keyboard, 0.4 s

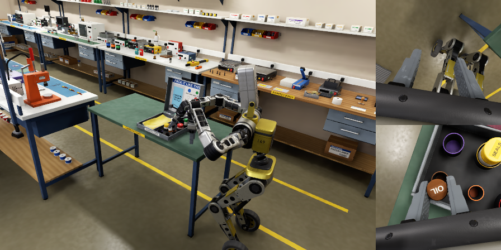R -87 917 1833, -52 85 6, 12 0 99, 26. L 65 768 1370, 0 100 0, 17 0 98, 51. Base. Camera 1019, 2 44 90, 100 -5 0

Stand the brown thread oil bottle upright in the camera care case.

R> a15 f8 x11
